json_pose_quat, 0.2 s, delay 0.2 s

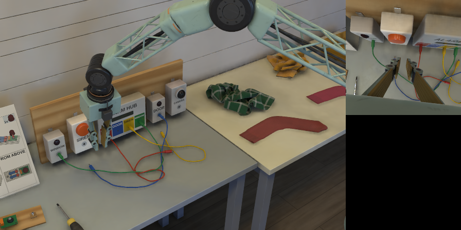R 682 -806 108, -1 -21 -98, -100 5 0, 23. Camera 1257 413 1127, -50 -66 -56, -80 59 1
{"arm": {"position": [0.682, -0.806, 0.108], "rotation": [0.077, 0.686, -0.720, 0.072], "gripper": 0.023}}

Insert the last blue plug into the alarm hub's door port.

{"arm": {"position": [0.725, -0.791, 0.104], "rotation": [0.077, 0.683, -0.723, 0.072]}}
